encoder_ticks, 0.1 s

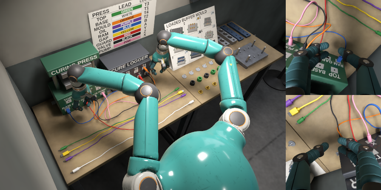R joints 128 68 -83 84 104 -93 -22, 589 -222 127, 3 0 -100, 39 92 2, 20, tips 0 -19 145, 12 18 147, -12 18 146. L joints 151 -8 120 85 71 87 70, 587 232 130, 4 2 -100, -37 93 0, 20, tips 0 19 146, 12 -18 146, -12 -18 146. Torso joints 342. Base. Camera -78 385 1025, 50 -38 -78, -56 -83 5
3499,2821,1108,3009,3230,995,1799,20,0,-19,145,12,18,147,-12,18,146,3769,1962,3414,3019,2860,3035,2839,20,0,19,146,12,-18,146,-12,-18,146,342,0,0,2048

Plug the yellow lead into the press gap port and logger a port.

3493,2857,1102,3063,3229,1006,1921,20,0,-19,145,12,18,147,-12,18,147,3766,1966,3410,3070,2857,3021,2891,21,0,19,145,12,-19,147,-12,-18,147,343,0,0,2048
